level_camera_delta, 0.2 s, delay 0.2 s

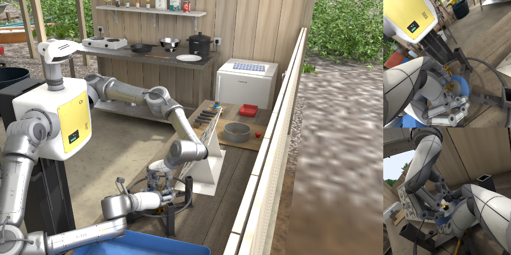R -120 812 1039, 10 39 91, 99 1 -12, 85, tips 12 14 135, 25 113 135, 8 117 135, -11 113 131. L -105 788 1038, 0 100 0, 89 0 -46, 31, tips 15 -27 134, 26 -75 136, 7 -75 135, -11 -43 71. Base. Camera 933, 1 45 89, 100 -3 0

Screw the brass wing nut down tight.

R501500499500500500485t505529495i500499500m500473501r500500500 L502502500500500500485t501494500i500511500m500509500r499500499 B500500500
